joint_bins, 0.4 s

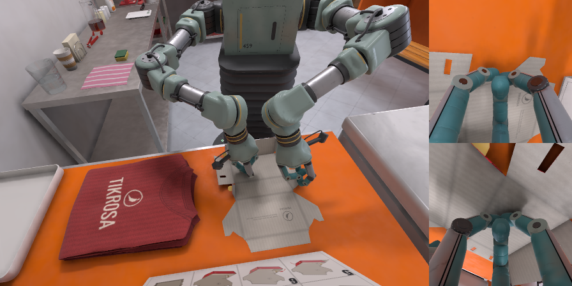R joints 86 21 -93 84 -113 82 25, 562 -20 15, 7 27 -96, -96 -23 -13, 6, tips 0 -6 142, 7 4 145, 17 -9 108. L joints 102 10 -121 81 -122 92 96, 601 121 31, 24 33 -91, 56 72 41, 7, tips 0 4 142, 10 -5 147, 17 10 108. Torso joints 274. Base. Camera 943 -43 571, -66 -14 -74, -12 99 -8

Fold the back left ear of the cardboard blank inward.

128 128 128 128 128 128 128 26 128 128 128 130 129 128 128 128 128 129 134 127 136 126 127 131 7 128 128 128 128 129 129 128 128 128 128 128 128 128
